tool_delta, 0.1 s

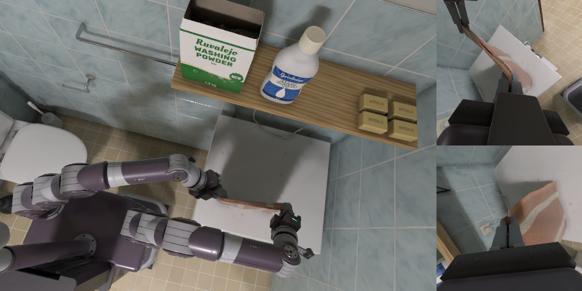R 329 871 69, 33 69 64, -33 72 -61, 8. L 113 889 115, 66 72 -23, -74 57 -34, 9. Camera 2062, 11 95 31, 99 -11 0

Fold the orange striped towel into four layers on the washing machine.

R494498511500500500501 L488504503500500497499
